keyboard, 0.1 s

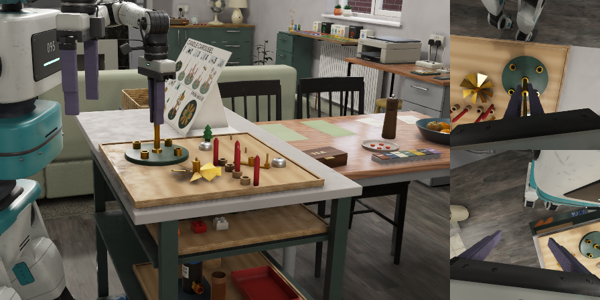R -268 234 1068, 0 100 0, 4 0 100, 128. L -177 376 1505, 0 100 0, -58 0 82, 16. Camera 1357, 1 29 96, 100 -3 0

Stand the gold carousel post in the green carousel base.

L> e12 x16
